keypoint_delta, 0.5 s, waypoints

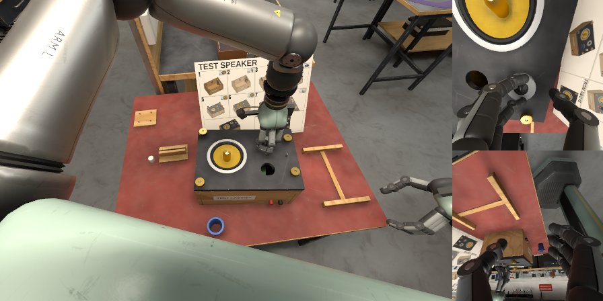R 429 509 148, -57 82 7, -12 1 -99, 70, tips 0 -45 145, 23 44 147, 0 43 147, -23 43 147. L 121 500 365, -1 100 0, -5 0 100, 83, tips 0 46 145, 23 -7 147, 0 -54 147, -23 -7 146. Base. Camera 1472, 0 85 53, 100 0 0

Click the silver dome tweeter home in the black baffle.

R501500501500501504499501495t500500500i500501500m500500500r500501500 L500508501499501503499500494t500501500i500495502m500500500r500497502 B500500500
